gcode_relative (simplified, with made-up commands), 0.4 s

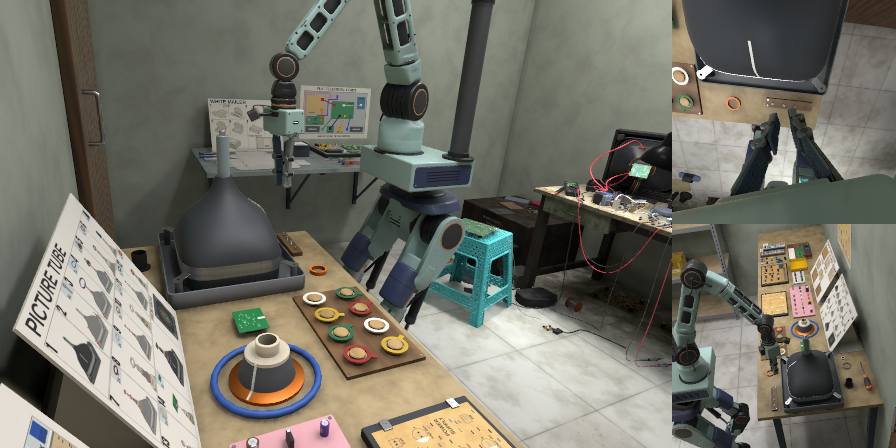R 396 3 198, -1 0 -100, 33 -94 -1, 18. Base. Camera 783 1049 480, -44 -83 -34, -89 45 6

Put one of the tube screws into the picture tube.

G91 G1 X-23.3 Y-48.1 Z-78.1 A0.4 B-0.1 C5.3 S18.1
